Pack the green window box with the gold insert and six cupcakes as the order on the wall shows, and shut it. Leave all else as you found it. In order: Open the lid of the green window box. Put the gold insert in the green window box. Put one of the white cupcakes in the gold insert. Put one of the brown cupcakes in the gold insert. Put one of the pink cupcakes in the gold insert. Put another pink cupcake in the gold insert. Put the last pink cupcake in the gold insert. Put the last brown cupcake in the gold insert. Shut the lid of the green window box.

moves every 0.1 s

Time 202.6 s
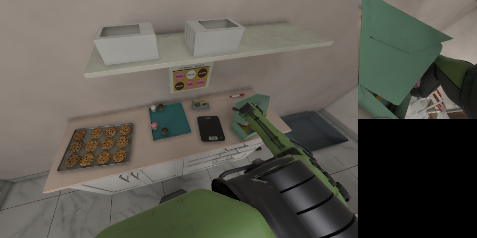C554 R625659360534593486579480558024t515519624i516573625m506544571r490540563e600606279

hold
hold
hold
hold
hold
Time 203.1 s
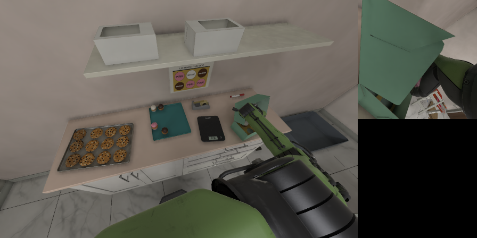C554 R625659360534593486579480558023t515520624i516573625m506544571r490540563e600606279

R501506501500499501500
R504514502500497502500
R507523503499494502500
R509529503498491502500
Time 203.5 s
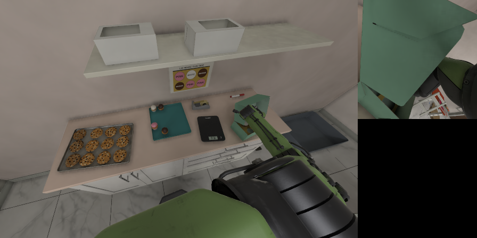C554 R627665361533594487577482562023t515520624i516573625m506544571r490540563e599607279

R509529502497488501500
R508526501496486500500
R505522501495486499500
R503518501496488499500
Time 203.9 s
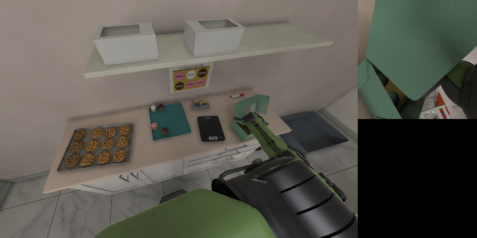C554 R630675361534593487566487574023t515520624i516573625m506544571r490540563e596609278

R502513501497490499500
R501509500498493499500
R500506500498495499500
R500505499498495499500
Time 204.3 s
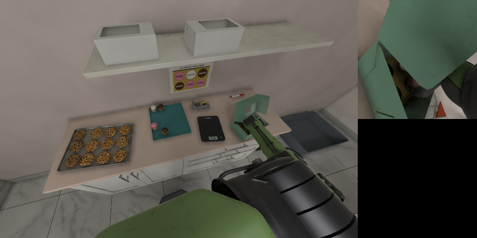C554 R631681361537592487554490583023t515520624i516573625m506544571r490540563e595611278

R499504500499496499500
R499504500499496499500
R499504500498495499500
R499504500498494499500
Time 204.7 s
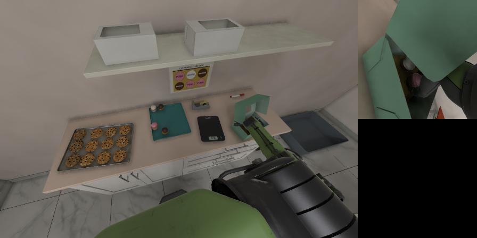C554 R631683361539591488548491587023t515520624i516573625m506544571r490540563e595611278

R499502500499496499500
hold
hold
hold
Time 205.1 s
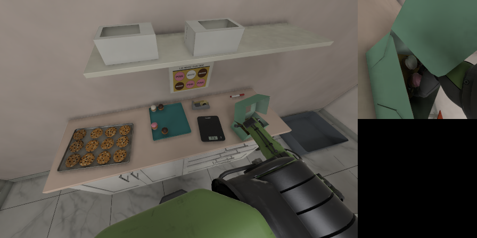C554 R631683362540591488545492589023t515521624i516573625m506544571r490540563e595611277

R500500501t500501499i500498500
R500501500t500501500i500499500
Rt500499500i500501500
R499501500t500498500i500502500
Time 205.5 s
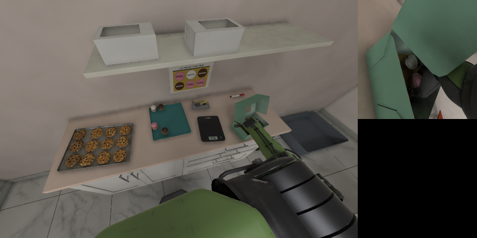C554 R631684362540591488545492589024t515520624i516573625m506544571r490540563e595611278

Rt500497500i500504500
R500498500t500495500i500505500
R500494500500500499500t501492500i500505500m500500502r500500501
R500488500501500498500t501492500i500504500m500500503r500500502
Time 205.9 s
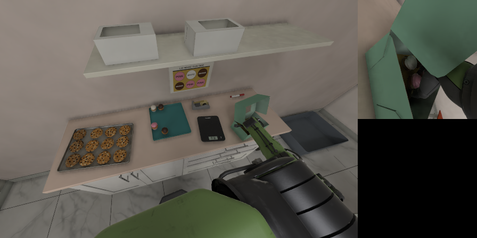C554 R631683362540591488545492589031t515515624i516578625m506544571r490540563e595611277

R498480500502501498500t500496500
R496472499503502497500t499500500m500500502r500500502
R489462495506502497500
R481457488509503499500t500501500
